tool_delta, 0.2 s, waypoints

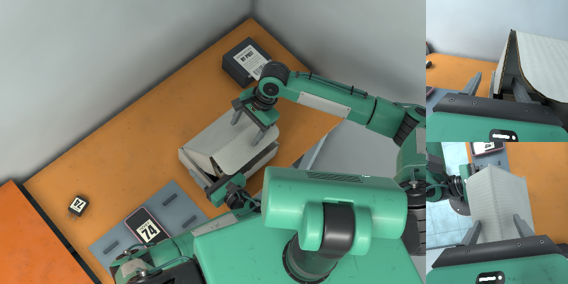R 142 1413 678, -27 93 -25, -65 1 76, 74. L 31 1507 615, -65 15 75, 76 1 65, 70. Base. Camera 1629, 3 91 42, 100 -4 0

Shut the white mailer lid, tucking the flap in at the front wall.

R500501501499500500499 L500502460499500500500 B500500500
